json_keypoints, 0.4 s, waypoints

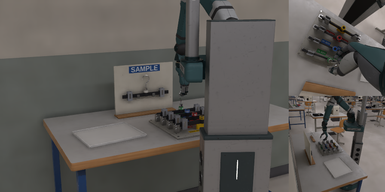R 451 154 176, 60 7 -80, -79 -10 -60, 35, tips 15 22 124, 21 72 125, 4 72 125. Base. Camera -1447 354 593, 97 1 -23, 0 -100 -1
{"arm": {"points": [379.7, 145.5, 271.8, 473.3, 157.1, 192.6, 429.3, 151.7, 159.3], "thumb": [15.2, 21.6, 124.5], "index": [21.4, 72.1, 125.1], "middle": [4.2, 72.1, 125.3]}, "base": [0.0, 0.0, 0.000]}

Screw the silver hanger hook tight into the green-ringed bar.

{"arm": {"points": [383.2, 135.7, 265.7, 474.8, 159.4, 186.7, 431.4, 148.1, 153.0], "thumb": [15.5, 21.9, 124.6], "index": [21.4, 72.0, 125.2], "middle": [4.2, 72.2, 125.3]}}
